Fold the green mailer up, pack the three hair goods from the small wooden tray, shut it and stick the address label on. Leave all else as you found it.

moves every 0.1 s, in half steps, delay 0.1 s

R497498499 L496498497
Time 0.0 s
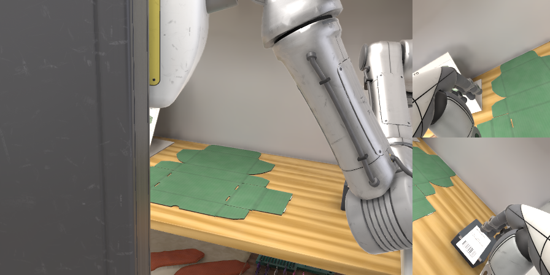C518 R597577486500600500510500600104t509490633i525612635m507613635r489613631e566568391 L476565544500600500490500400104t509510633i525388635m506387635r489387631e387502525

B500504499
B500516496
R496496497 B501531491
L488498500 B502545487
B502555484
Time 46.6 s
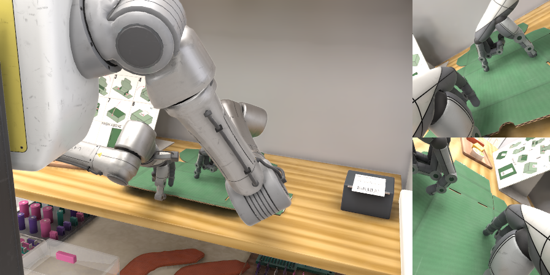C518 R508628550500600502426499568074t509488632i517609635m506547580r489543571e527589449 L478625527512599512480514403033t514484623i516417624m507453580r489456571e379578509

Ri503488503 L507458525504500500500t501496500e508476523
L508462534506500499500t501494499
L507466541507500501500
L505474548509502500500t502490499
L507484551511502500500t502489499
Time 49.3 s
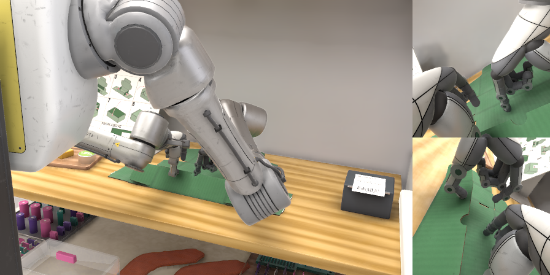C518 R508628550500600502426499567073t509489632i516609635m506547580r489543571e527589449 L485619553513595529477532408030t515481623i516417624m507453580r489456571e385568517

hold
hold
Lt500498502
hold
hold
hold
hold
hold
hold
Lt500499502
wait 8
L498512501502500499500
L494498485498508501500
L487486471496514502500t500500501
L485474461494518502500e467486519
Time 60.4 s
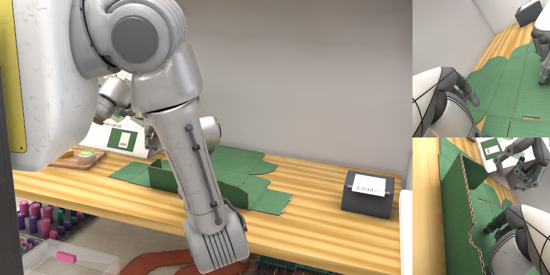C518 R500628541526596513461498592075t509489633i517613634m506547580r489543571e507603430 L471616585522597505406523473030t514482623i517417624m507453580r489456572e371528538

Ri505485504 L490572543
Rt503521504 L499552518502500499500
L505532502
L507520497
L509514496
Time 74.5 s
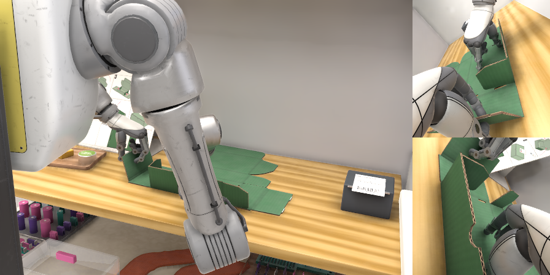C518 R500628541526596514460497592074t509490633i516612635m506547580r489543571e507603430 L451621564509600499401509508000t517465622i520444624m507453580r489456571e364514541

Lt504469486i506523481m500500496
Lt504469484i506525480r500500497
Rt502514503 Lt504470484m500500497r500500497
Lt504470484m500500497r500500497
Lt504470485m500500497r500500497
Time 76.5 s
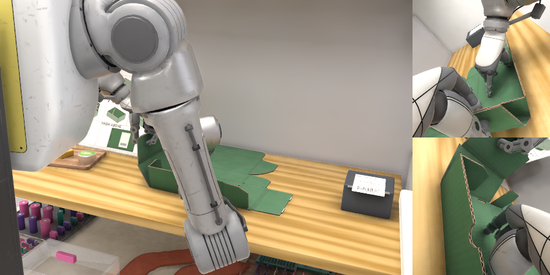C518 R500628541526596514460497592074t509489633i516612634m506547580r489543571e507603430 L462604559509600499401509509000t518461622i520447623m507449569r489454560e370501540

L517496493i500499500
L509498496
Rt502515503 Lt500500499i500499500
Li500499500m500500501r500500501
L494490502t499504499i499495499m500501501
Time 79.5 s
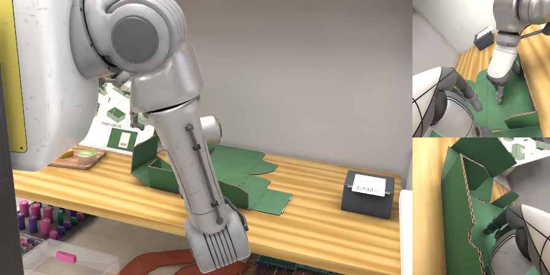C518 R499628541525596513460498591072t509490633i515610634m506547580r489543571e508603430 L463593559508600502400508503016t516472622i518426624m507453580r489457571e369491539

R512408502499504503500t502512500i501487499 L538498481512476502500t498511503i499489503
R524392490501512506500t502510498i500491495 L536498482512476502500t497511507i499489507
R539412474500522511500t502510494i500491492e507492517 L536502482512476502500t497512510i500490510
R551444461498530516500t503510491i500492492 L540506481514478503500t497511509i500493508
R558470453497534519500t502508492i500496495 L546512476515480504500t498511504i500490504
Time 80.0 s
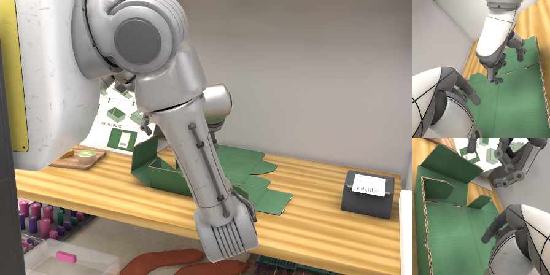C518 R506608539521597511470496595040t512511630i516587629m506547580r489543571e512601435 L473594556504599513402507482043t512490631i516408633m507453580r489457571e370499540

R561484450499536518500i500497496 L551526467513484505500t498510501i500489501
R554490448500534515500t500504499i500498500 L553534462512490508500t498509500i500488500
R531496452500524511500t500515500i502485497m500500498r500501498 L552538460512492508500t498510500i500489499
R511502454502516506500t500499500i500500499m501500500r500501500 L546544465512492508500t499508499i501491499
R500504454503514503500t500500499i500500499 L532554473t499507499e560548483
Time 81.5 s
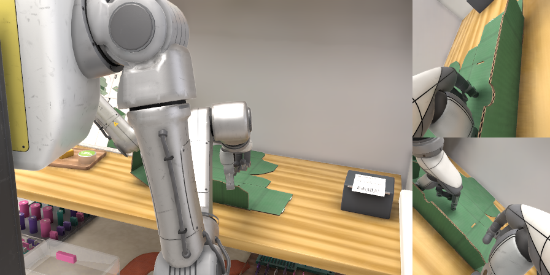C518 R519607504505599512521487597030t514519623i516583624m507547580r489544571e497605402 L490628545494596527405502470075t509512633i516389634m507453580r489457571e395533532

R501506462502512504500e481496460 L496530500t500498501i501499500
R501504482501506502500e486500482 L494530501i502499500
L494530501t500497501i503498500
Lt500496501i504499500
hold
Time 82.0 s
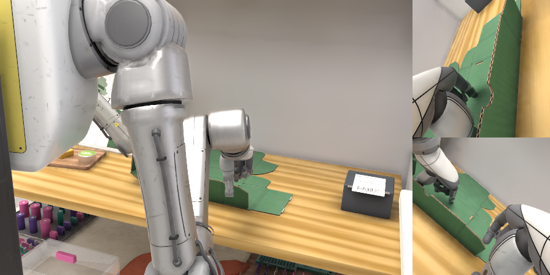C518 R519608497504599514528486595030t514519623i516583624m507547580r489544571e494604393 L491629545493596527404502470075t508512632i514388634m507453580r489457571e396533531

Li505498500
Lt501494502
R501500502 Li506498500
Lt501493502
Li507499500
hold
Lt501493502i507500501
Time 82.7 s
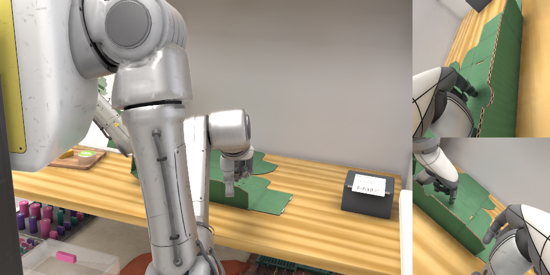C518 R519608497504599513528486595030t514519623i516583624m507547580r489544571e494604393 L491628545493596527405502470076t508512632i515387634m507453580r489457571e396533531

hold
Lt501492502
hold
R500502500
R498510496 Lt501491503i506501501
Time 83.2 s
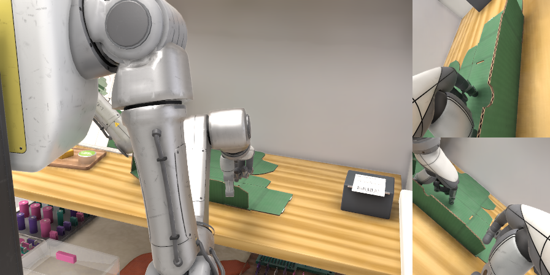C518 R519608497504599514528486595030t514519623i516583624m507547580r489544571e494604393 L490628545493596527405501469076t509512632i516387634m507453580r489457571e396533531

R497520493 Li507502501
R498530494 Lt501490503
R499534498e504492474
R501536502e520488472
R502536504e515490478 Lt501490503
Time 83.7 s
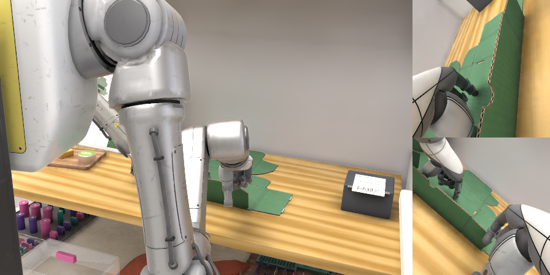C518 R519615496504599513528486595030t514519623i516583624m507547580r489544571e493603389 L490628546493596527405502469075t509511633i516386633m507453580r489457571e396533531

R503536503 Li506504502
R504534509
R515526530
R527518552 Lt502489503i507505502
R533508560
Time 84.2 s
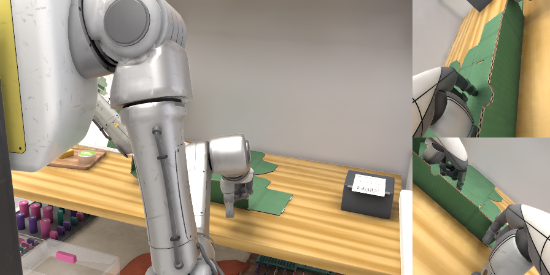C518 R521623500504599513528486595030t514519623i516583624m507547580r489544571e495602387 L490628545493596527405502469075t509511633i516386633m507453580r489457571e396533531

R528502560 Li507506502
R516496563500500504500 Li507507502
R504492566500500509500 Li506508503
R487488565498498516500 Lt502487503i506510503
R471484558497498519500 Lt502487504i506512504
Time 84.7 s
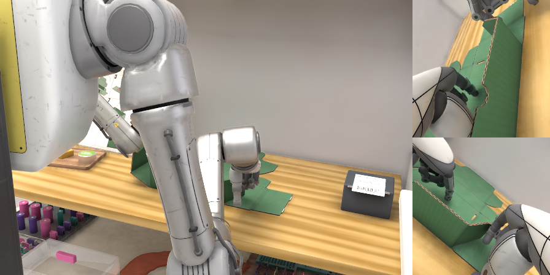C518 R525623516499599513528488595030t514519623i516582624m507547580r489544571e502604403 L491628546493596527405502469076t508512632i516387634m507453580r489457571e396533531

R451480547497498523500 Lt502486504i506513504
R442480536497498523500t500502499i500498500 Lt502485504i506514504
R448486525497498514500t500503499i500497499 Li506515504
R460494513t500510498i501490497m500500497r500500498 Lt502484504
R470498506t501522495i503480493r500500497
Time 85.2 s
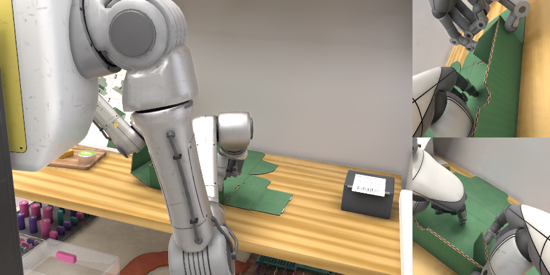C518 R513618525483598510528495596028t515520622i517581623m507547580r489544571e501605417 L491628546494596528405503469076t508513632i516388634m507453580r489457571e395534531

R477500503t502531490i505472487m500500496r500500497 Lt503483505
R482502503t502526492i504479491m500500497r500500497e496502500
R483500505t502528490i502485496m500500497r500500497e504500500 Lt502482505
R485498506t501521494i499498505m500500497r500500497e504498500
R483500507t501515496i499502506m500500497r500501497e498500501
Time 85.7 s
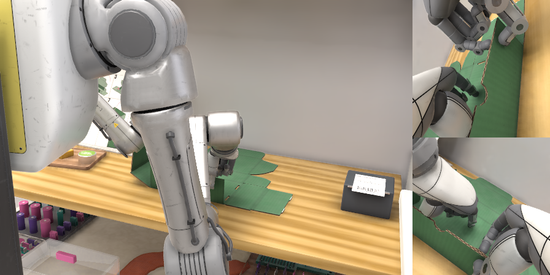C518 R508618525484598510528495596001t517535620i521557616m507547574r489544566e499606417 L491628546494596527405503469075t509511632i517388634m507453580r489457571e395534531

Rt500509498i499505504m500500497r500501497 Li505514504
R494500507504500498500t499504499i499506503m500500497r500501497 Lt503482505
R498494505514500496500t499501500i499506502m500500497r500501497
R499488503525500493500t499501500i499503501r500500499 Lt503482504
R500478500531500491500i500498499m500500501r500500501e491500449
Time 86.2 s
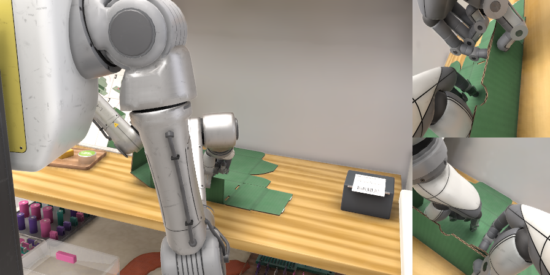C518 R506618526485598516528488595005t517535622i519565623m507547570r489545561e498606415 L491628546494596527405503469074t509511633i517388634m507453580r489457571e395533531

R504468498526500491500t501502499i501496498m500500502e501498458
R509454500
R512448503500500500500t500503498i500499499
R511462504t501503498i500501500
Rt499495500i499508501m500499503r500499504 Lt503481504
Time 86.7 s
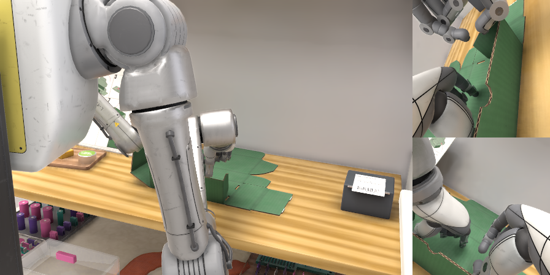C518 R507608526489595529527475593004t517535621i519562621m507547571r489545563e499606410 L491628546493596527405502469075t509511633i517387634m507453580r489457571e396533531

Rt498491501i498512502m500498504r500499506
Rt498488501i498514502m500500507r500499506
Rt498487502i498513501m500501506r500499505
Ri499509501 Li504515503
R501502502t499496500 Lt503480504
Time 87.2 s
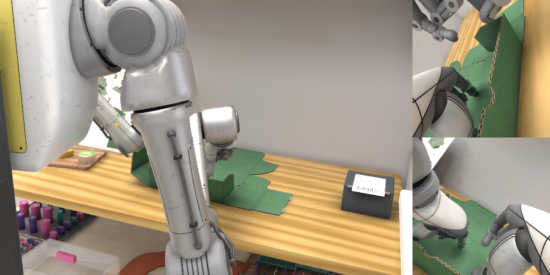C518 R508607526489595529527475593026t515521623i517579623m507547579r489543570e500606411 L491628546493596527405502469075t509511633i517387634m507453580r489457571e396533531

Li504515504
Ri500501500m500500501
hold
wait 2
Lt503480505
hold
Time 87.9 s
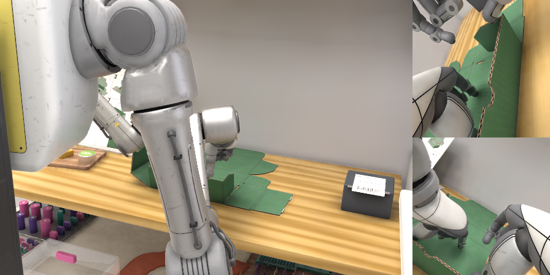C518 R508607526489595529527475593030t514519622i517583624m507547580r489543571e500606411 L491628546493596527405502469075t509511633i516387634m507453580r489457571e396533531

Lt503479505
R501500502500498500500 Li505515504
R513500514499486498500
R527500527499474494500 Lt503481505
R537498536500466489500
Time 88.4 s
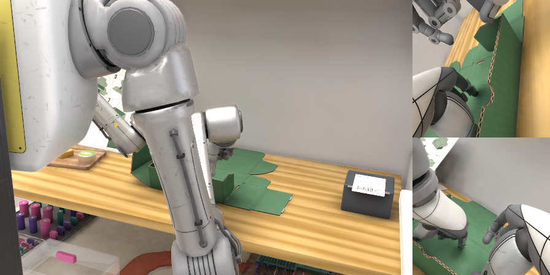C518 R509607528488595528521475595030t514519622i517583624m507547580r489543571e503605412 L490628546493596527405502469074t509510633i516387634m507453580r489457571e396533531

R537498536500464489500 Lt503482504
R537496536500464491500
R537496534500464491500 Lt503482504
R537496536500464491500
R538500538500466491500
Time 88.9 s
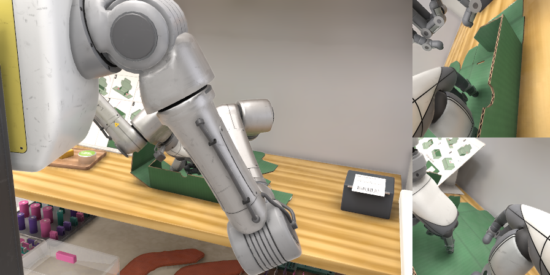C518 R518607537489597524489475596030t514519622i517583624m507547580r489543571e527595418 L491628546493596528405502469075t509511633i516388634m507453580r489457571e396533531

R544504542500466491500
R552508545500466489500
R566518548499472492500
R578532549500480496500e533460551
R583544547
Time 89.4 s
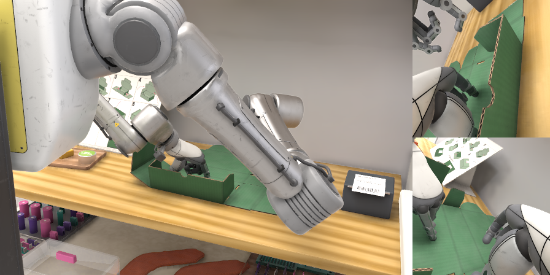C518 R532610548490597520461478589030t514519622i517583624m507547580r489543571e544581429 L491628546493596528405502469075t509511633i516388634m507453580r489457571e396533531

R580550544 Lt503481504
R566564537
R549576527
R524564516
R503540507
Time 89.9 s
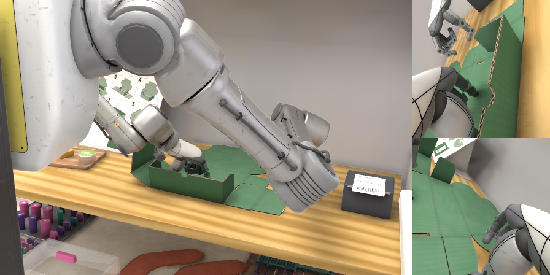C518 R549625557490597520458477588030t514519622i517583624m507547580r489543571e546577441 L491628546493596528405502469075t509511633i516388634m507453580r489457571e396533531

R493522503 Lt503480505
R491514504499500498500
R489508505
R483504507
R482504508t500499501
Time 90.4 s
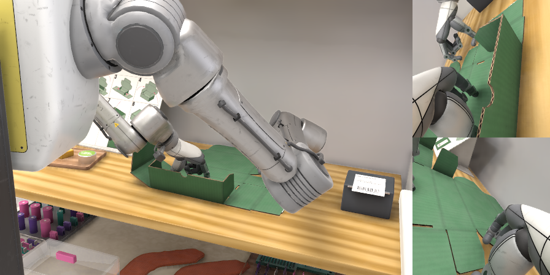C518 R548629558491597520458478588030t515519622i517583624m507547580r489543571e544578443 L491628546494596528405502469074t509511633i516388634m507453580r489457571e396533531

R482502510
R485500506
R488498503 Lt503481504
R492494501t501504500
R492492501t501505500
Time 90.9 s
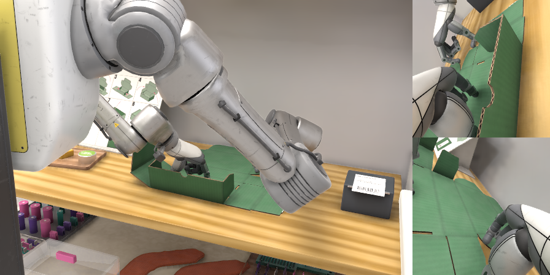C518 R546628559491598520458478588034t514515623i517583624m507547580r489543571e543579444 L491628546494596528405503469075t509511633i516388634m507453580r489457571e395533531

Rt501506500
Rt501507499
Rt502508499
hold
R492498501t502509498 Lt503479505
R490488502
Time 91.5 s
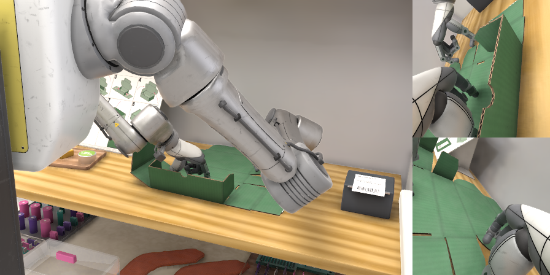C518 R546627559491597520458478588034t514515623i517583624m507547580r489543571e543578444 L491628546493596528405502469075t509512633i516388634m507453580r489457571e395533531

R488476503t502510498
R485468506 Li506514504
R482468508t502510499
R476466510t502510499
R472468512
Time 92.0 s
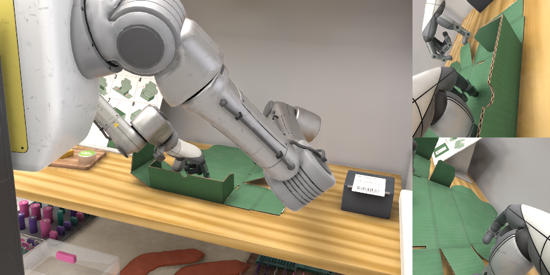C518 R544620560491598520458478588031t514518622i517583624m507547580r489543571e544577444 L491628546494596528405503469074t509510633i516388634m507453580r489457571e395533531

R466472517 Lt503481504
R460480519
R459492520
R459502520 Lt503481504i505515504
R459508520t500501501
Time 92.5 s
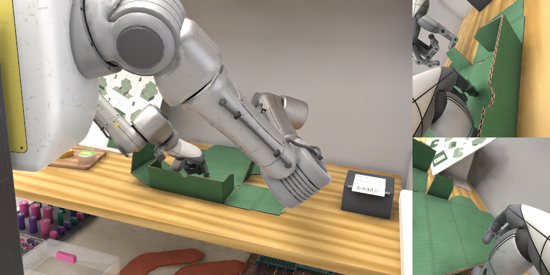C518 R535615563491598520458478588024t516525621i517583624m507547580r489543571e543577446 L491628546493596527405502469074t509511633i516387634m507453580r489457571e396533531

R459512520t500498501
R459516520t500497501
R463518520t500496501
R463522520t500496501
R462522519
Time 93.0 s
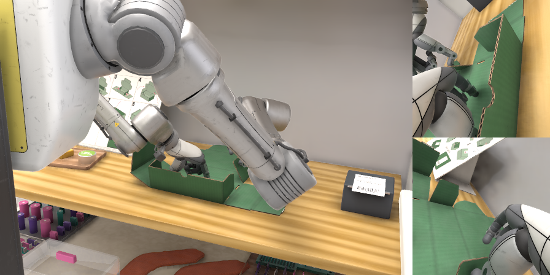C518 R525618568490597520458478588027t515522622i517583624m507547580r489543571e538580450 L491628546493596527405502469074t509511633i516387634m507453580r489457571e396533531

R466526517t500497500
R472530512
R481532511
R485530506t500499500
R491522504
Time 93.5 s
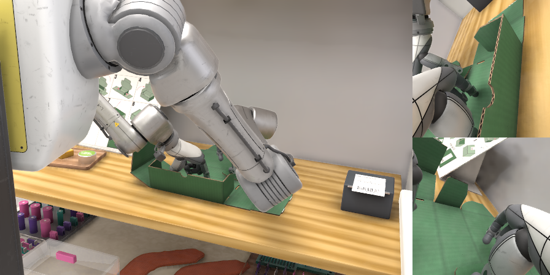C518 R518625572490597520458478588031t514518623i517583624m507547580r489543571e532583454 L491628546493596527405502469074t509511633i516388634m507453580r489457571e396533531

R496506502 Lt503480504
R509478496
R522446490t500500501e520490491
R533432486
R537440484t500501500
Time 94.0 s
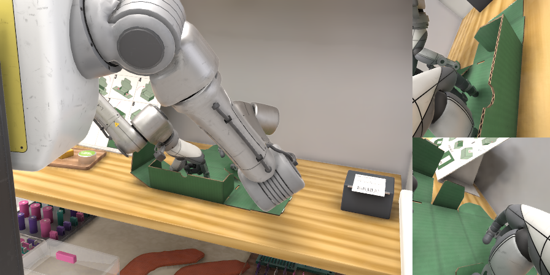C518 R521619571491597521458477588031t514517623i517583624m507547580r489543571e534583453 L491628546493596527405502469074t509511633i516388634m507453580r489457571e396533531

R537450484
R535454485
R524470490
hold
R501500502 Lt503479505
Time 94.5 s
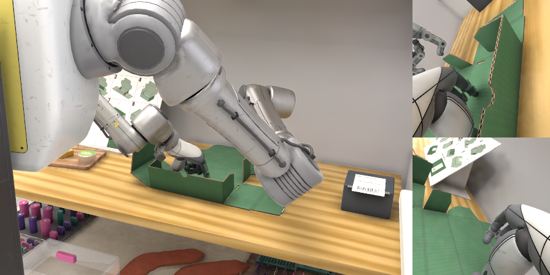C518 R529608567491597520458477588031t514518623i517583624m507547580r489543571e541578450 L491628546493596528405502469074t509511633i516388634m507453580r489457571e396533531

hold
hold
hold
hold
R529498472
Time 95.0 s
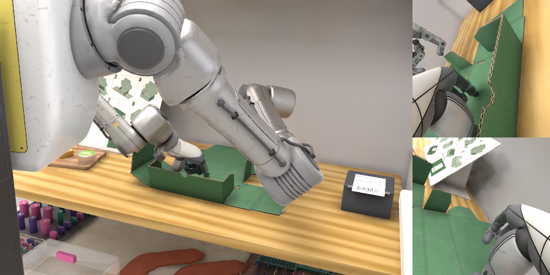C518 R528608567490597520458478588030t514518623i517583624m507547580r489543571e541578450 L491628546494596528405502469074t509510633i516388634m507453580r489457571e396533531

R556498443 Lt503480504
R570502426500502500500 Lt503481504
R567506423500504500500
R556514419500508500500
R548522416498512501500
